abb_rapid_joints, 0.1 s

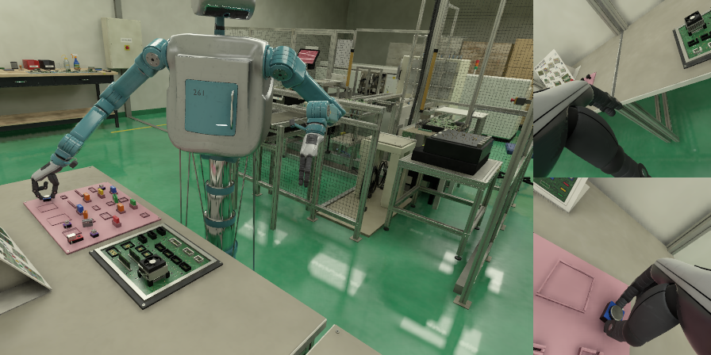R joints -20 52 -5 77 12 -34 72, 291 -607 18, 2 -2 -100, 66 -75 3, 10, tips 15 29 124, 15 65 125, 6 44 69. L joints -44 37 33 144 41 -67 14, 256 376 229, 0 0 -100, -100 0 0, 96, tips 15 12 123, 21 -106 124, 4 -106 125. Torso joints 505. Base. Camera 1259 428 622, -91 -16 -38, -20 98 6
T_ROB_R: MoveAbsJ [-20.2,52.3,-4.6,77.2,11.8,-34.2,72.5], vmax, fine, tool0;
T_ROB_R: g_MoveTo 10.4;
T_ROB_R: Set_thumb [15.1,28.8,124.0];
T_ROB_R: Set_index [15.2,64.7,125.3];
T_ROB_R: Set_middle [6.0,43.6,68.8];
T_ROB_L: MoveAbsJ [-44.5,37.1,33.1,143.7,41.1,-67.2,14.3], vmax, fine, tool0;
T_ROB_L: g_MoveTo 96.0;
T_ROB_L: Set_thumb [15.1,12.0,123.1];
T_ROB_L: Set_index [21.2,-105.6,124.2];
T_ROB_L: Set_middle [4.1,-106.2,125.3];
Set_torso [504.6];
Set_base [0.0,0.0,0.0];

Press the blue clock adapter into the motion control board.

T_ROB_R: g_MoveTo 0.0;
T_ROB_R: Set_thumb [16.1,40.5,121.0];
T_ROB_R: Set_index [17.0,54.4,122.5];
T_ROB_R: Set_middle [5.9,43.6,66.8];
